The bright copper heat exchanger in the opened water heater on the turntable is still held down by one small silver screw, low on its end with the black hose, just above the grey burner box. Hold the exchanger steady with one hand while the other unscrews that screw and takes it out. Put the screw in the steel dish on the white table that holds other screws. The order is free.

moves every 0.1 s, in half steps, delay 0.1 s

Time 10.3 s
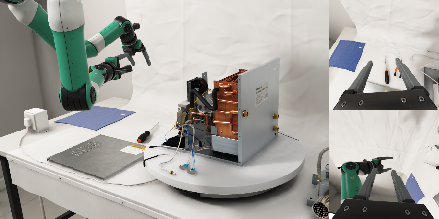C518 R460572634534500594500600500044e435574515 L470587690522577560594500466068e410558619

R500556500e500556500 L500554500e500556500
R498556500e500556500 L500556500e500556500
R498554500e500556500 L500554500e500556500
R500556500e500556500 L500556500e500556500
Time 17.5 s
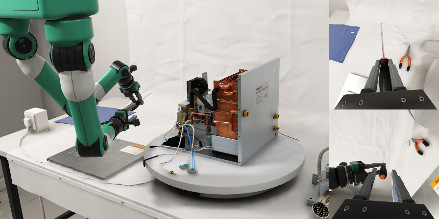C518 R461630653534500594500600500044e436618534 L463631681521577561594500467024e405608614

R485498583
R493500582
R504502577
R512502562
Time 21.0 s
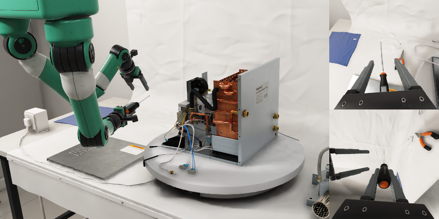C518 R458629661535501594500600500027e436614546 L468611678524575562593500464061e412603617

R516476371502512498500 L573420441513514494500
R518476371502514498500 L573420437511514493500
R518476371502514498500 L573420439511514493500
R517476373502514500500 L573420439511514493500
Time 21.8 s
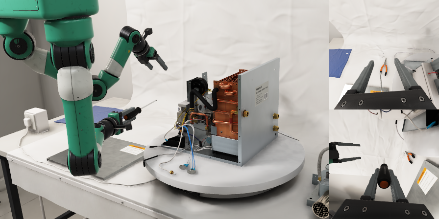C518 R463622620547501588499600499027e436619507 L491585658538564566587500450063e429591608

R508492471502504498500 L571422441511514493500
L562430448509514493500
R500498498 L550446458509512495500
L532464472
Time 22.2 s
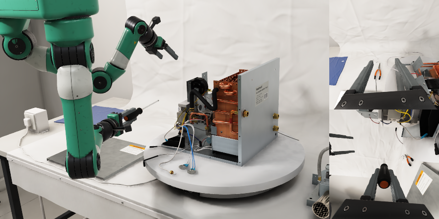C518 R464621615549500587500600500027e436618500 L502573649545559567583500444064e436582602

L518482484
R500500500
hold
L500500500
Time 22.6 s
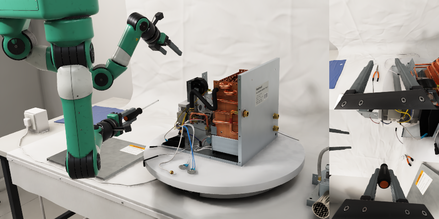C518 R464621615549500587500600500027e436618500 L506569646547557567581500442064e438579600

hold
B499499500
B493497503
B481493507
B466489512
B453484515
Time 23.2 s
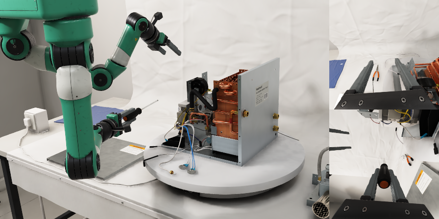C518 R463621614548500588500600500027e435618497 L505569646547557567582500442064e437579598

B444481518
B439479520
B438478521
B441479521
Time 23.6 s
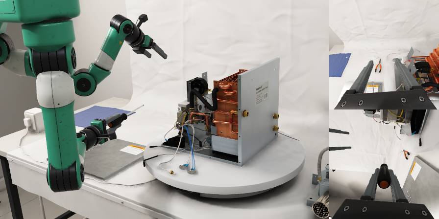C518 R450621599545500590500600500027e427618480 L490569633544557569584500446064e423579580

B448482518
B458486515
B471490510
B485495505
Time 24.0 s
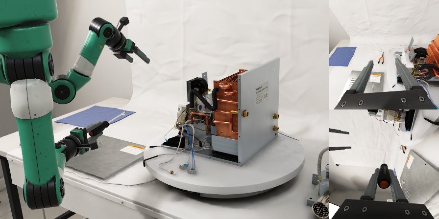C518 R434621579539500592500600500027e419618462 L472570615540558571587500451064e411579562

B497494499
B502485494
B503471489
B502457485
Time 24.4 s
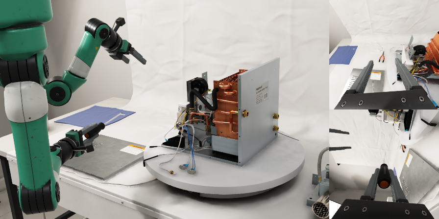C518 R433621576539500592500600500027e419618458 L472569611540557572587500451064e410579557

B503446481
B503438478
B503433476
B502430475
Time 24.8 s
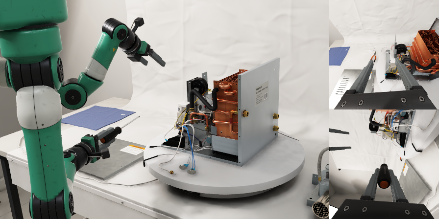C518 R452621559543500590500600500027e431618443 L492569593543557569585500447064e427579543

B503431476
B503435477
B503443479
B502452482
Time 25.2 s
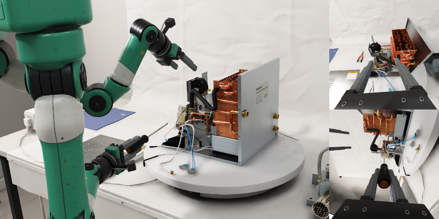C518 R473621538549500587500600500027e447618421 L515569570547557567581500442064e450579521

B502464487
B501477492
hold
hold
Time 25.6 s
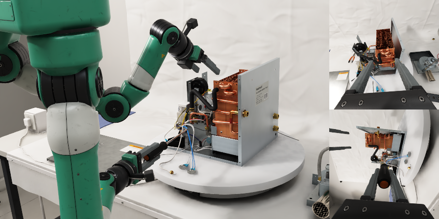C518 R488621522552500585500600500027e455618408 L531569552550557565579500438064e462579508

hold
hold
hold
hold
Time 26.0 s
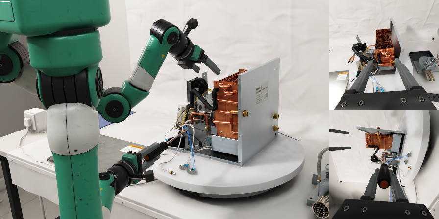C518 R488621522553500585500600500027e455618408 L531569551551557564579500438064e462579508

R502500500
R509502495500502500500
R519504491500506500500 L500498498
R537506481500512500500
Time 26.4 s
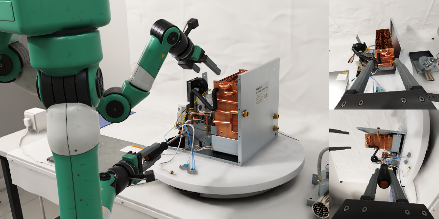C518 R489621521553500585500600500027e455618408 L532569551551557564579500438064e462579508

R552508475500516500500 L499496496
R552508473500516500500
R541508477500514500500 L499496496
R524504487
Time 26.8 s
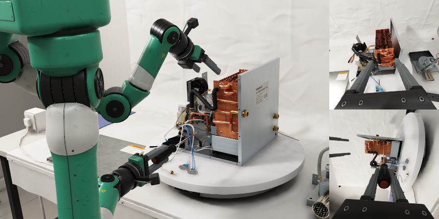C518 R495622518559500581500600500027e454618407 L531569550551557564579500438064e462579508

R511502493
R504500499
hold
hold
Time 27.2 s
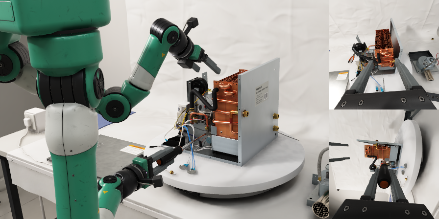C518 R499623516562500579500600500027e453618407 L531569550551557564579500438064e462579507

hold
hold
hold
R500500502
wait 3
R502502502 L510512514
R505504507 L522526529
R510510514 L536544549
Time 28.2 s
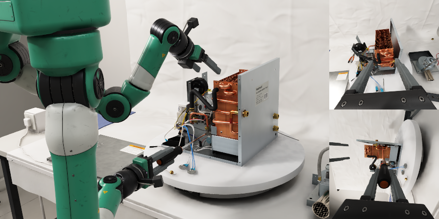C518 R499623517562500579500600500027e453618407 L532569551551557564578500438064e462579507

R515514520 L546552563
R519522527 L551560570
R522526531 L553560570
R524526532 L550556563
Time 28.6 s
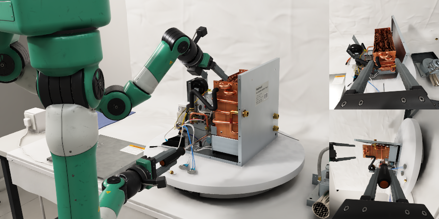C518 R501626520562500579500600500027e453618411 L539578561550558565579501438064e462579513

R520524529 L543548554
R515518520 L533536541
R510512515 L522526529
L512514516
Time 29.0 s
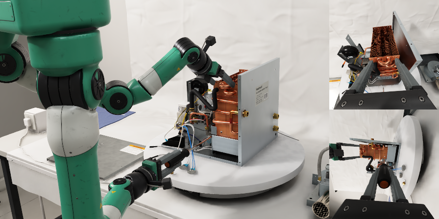C518 R504629524562500579500600500027e454619416 L546585569550558564579501438064e462576517

hold
hold
hold
R500500500527500536500 L502500500500500500460
R500500500555500570500 L502500500500500500460
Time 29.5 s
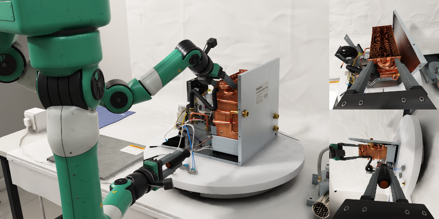C518 R505630525562500579500600500027e454619418 L547587571550557564579500438064e462576518

R500500500579500600500 L502500500500500500460
R500500500586500609500 L500498502500500500460
R500498500588500611500 L500500502500500500460
R502498500589500613500 L500500502500500500490
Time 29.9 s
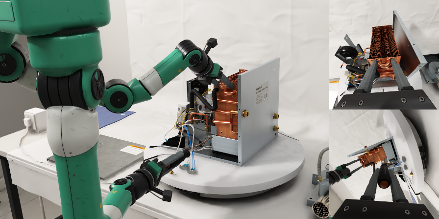C518 R505630525562500579458585533027e454619418 L547587571550558564579500438042e463576518

R502498500589500613500 L502500502500500500490
R502500500589500613500 L502500502500500500490
R500500500589500613500
R500500502589500613500
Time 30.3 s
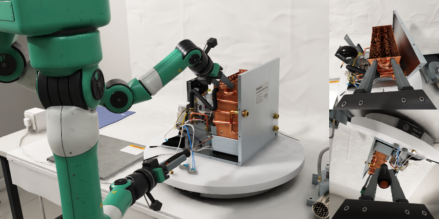C518 R505630525562500579423520561027e454619418 L547587570550558564579500438042e463576518

R500500502589500613500
R500500502589500613500
R500500500588498613500
R500498500584498606500
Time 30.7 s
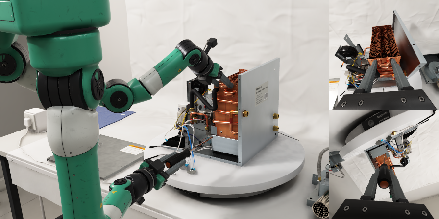C518 R505630525562500578431452554027e454619418 L547587570550558564579500438042e463576518

R502498500562500577500
hold
hold
hold
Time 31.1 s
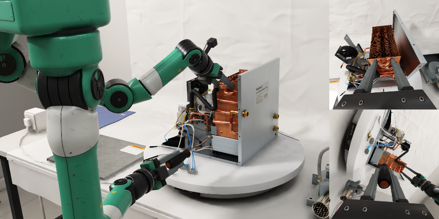C518 R505630525562500578473406521027e454619418 L547587570550558564579500438042e463576518

hold
R500500500500500500500
R505500507
R515500520
R528500534
R536502545
